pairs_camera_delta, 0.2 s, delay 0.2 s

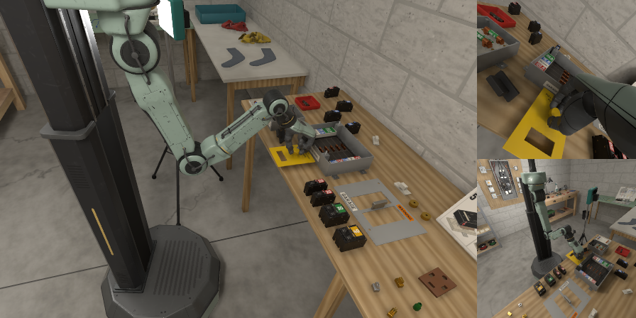R 225 -36 1124, -4 76 64, 96 -15 23, 17, tips 20 37 149, 31 73 149, 8 73 150, -13 49 73. Base. Camera 735, 4 -76 -65

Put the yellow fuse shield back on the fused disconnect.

position x=+2 y=-64 z=-25 rotation rx=+0.0 ry=-0.1 rz=+0.1 grip=-15 thumb thumb_x=+1 thumb_y=+19 thumb_z=-6 index index_x=-1 index_y=-8 index_z=-2 middle middle_x=+0 middle_y=-10 middle_z=-4 ring ring_x=+0 ring_y=+2 ring_z=-5 | base forward=+0 left=+0 turn_left=+0.0
